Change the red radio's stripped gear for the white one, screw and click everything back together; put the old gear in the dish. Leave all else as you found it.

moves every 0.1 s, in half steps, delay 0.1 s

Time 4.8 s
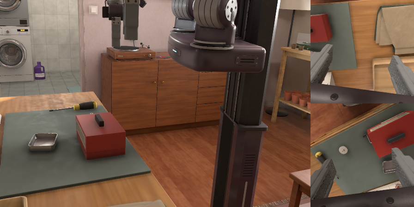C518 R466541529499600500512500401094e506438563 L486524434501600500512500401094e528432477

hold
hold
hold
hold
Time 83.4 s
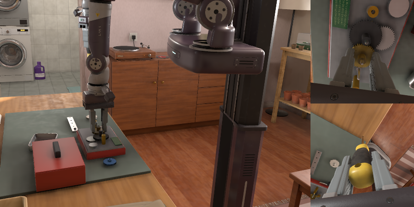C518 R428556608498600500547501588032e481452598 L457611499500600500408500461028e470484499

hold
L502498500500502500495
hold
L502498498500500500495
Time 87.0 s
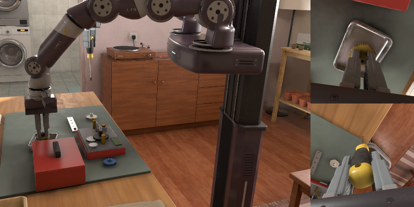C518 R428556608498600500547501588032e481452598 L413616490500600500408500461012e464509491

L502514500500500500516
L500506500
L502502498
hold
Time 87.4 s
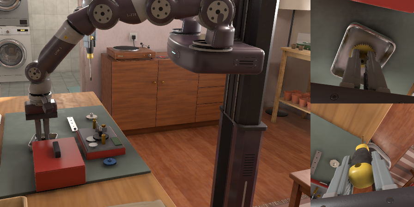C518 R428556608498600500547501588032e481452598 L413619490500600500408500461012e464513491

hold
hold
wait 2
L502484500
L504472503
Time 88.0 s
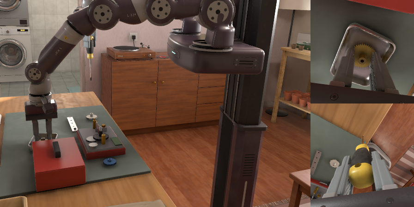C518 R428556608498600500547501588032e481452598 L413619490500600500408500461028e464513491

L511470518
L520476538
L531484566
L541494591
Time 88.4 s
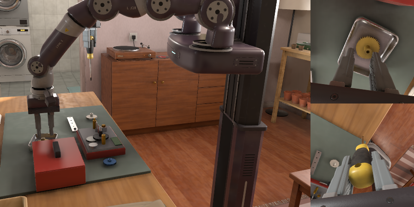C518 R428556608498600500547501588032e481452598 L415614494500600500408500461028e464506494

L547498604
L548498608502500500503
L548498610
L550500610
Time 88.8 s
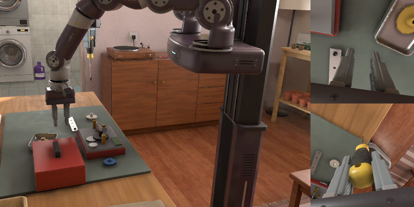C518 R428556608498600500547501588032e481452597 L424614518499600500408499461031e467499511

L550500610
L550498610
L548500606
L544500597
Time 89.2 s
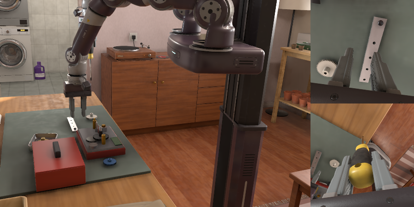C518 R428556608498600500547501588032e481452597 L432614538499600500408499461031e471498523

L533498575
L523498551
L514498525
L507498507
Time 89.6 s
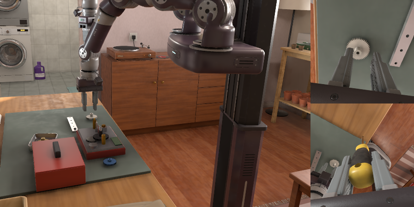C518 R428556608498600500547501588032e481452597 L439614555499600500408499461031e476499533

hold
hold
L503508496
L503518492500500498500
